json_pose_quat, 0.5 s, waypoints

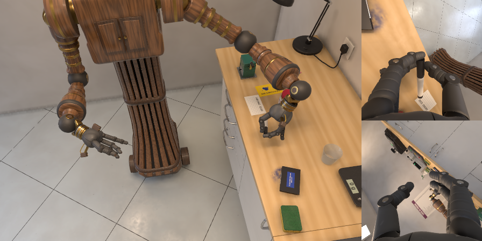R 541 -87 177, 57 78 -25, -64 23 -74, 34, tips 0 -26 145, 23 24 146, 0 25 147, -23 97 134. L 506 540 118, 10 -47 -88, -49 -79 37, 10, tips 0 13 144, 23 -2 145, 0 -15 147, -23 -84 143. Camera 1206 167 1165, -62 2 -79, 12 99 -7
{"right": {"position": [0.541, -0.087, 0.177], "rotation": [0.611, -0.622, 0.490, 0.024], "gripper": 0.034, "thumb": [0.000, -0.026, 0.145], "index": [0.023, 0.024, 0.146], "middle": [0.000, 0.025, 0.147], "ring": [-0.023, 0.097, 0.134]}, "left": {"position": [0.506, 0.540, 0.118], "rotation": [0.221, 0.941, -0.233, 0.106], "gripper": 0.010, "thumb": [0.000, 0.013, 0.144], "index": [0.023, -0.002, 0.145], "middle": [0.000, -0.015, 0.147], "ring": [-0.023, -0.084, 0.143]}}

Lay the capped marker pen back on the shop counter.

{"right": {"rotation": [0.611, -0.621, 0.490, 0.024], "index": [0.023, 0.025, 0.147], "middle": [0.000, 0.026, 0.147], "ring": [-0.023, 0.102, 0.129]}, "left": {"position": [0.503, 0.649, 0.085], "rotation": [0.029, 0.996, -0.072, 0.055], "gripper": 0.000, "thumb": [0.000, 0.004, 0.140], "index": [0.023, 0.000, 0.144], "middle": [0.000, -0.003, 0.143], "ring": [-0.023, -0.088, 0.140]}}
